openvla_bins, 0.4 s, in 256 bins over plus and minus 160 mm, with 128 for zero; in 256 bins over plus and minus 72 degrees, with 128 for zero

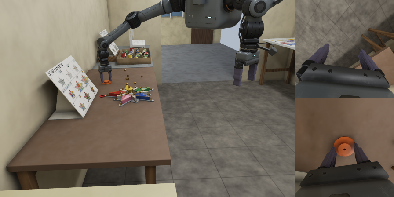R -328 -146 1704, 4 92 39, 90 -20 39, 56. L 412 -78 915, 3 92 39, -81 25 -53, 94. Base. Camera 545, -4 -92 -39

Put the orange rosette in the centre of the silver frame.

128 132 130 128 128 128 151 128 128 128 128 128 128 255 128 128 128
